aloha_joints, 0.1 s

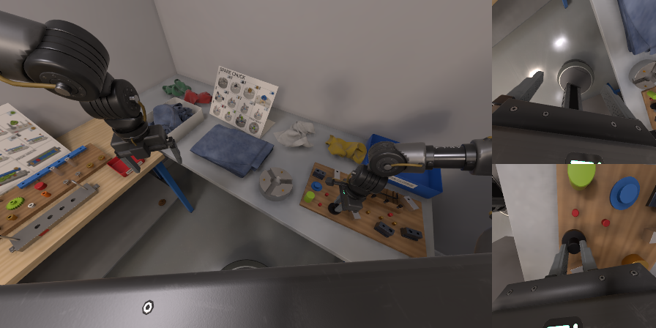R joints 87 60 -123 120 -59 -19 -110, 368 -395 72, 0 0 -100, 96 -26 0, 23. L joints 129 32 -127 128 -59 18 -168, 431 239 321, 0 0 -100, 22 -98 0, 110. Torso joints 874. Base. Camera 125 -5 711, 60 -3 -80, -6 -100 0
[2.260, 0.559, -2.219, 2.230, -1.031, 0.310, -2.925, 1.00, 1.516, 1.043, -2.153, 2.087, -1.022, -0.323, -1.913, 0.21, 0.874, 0.000, 0.000, 0.000]

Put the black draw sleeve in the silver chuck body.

[2.259, 0.561, -2.220, 2.228, -1.031, 0.310, -2.928, 1.00, 1.576, 1.013, -2.124, 2.129, -1.095, -0.280, -1.801, 0.00, 0.874, 0.000, 0.000, 0.000]
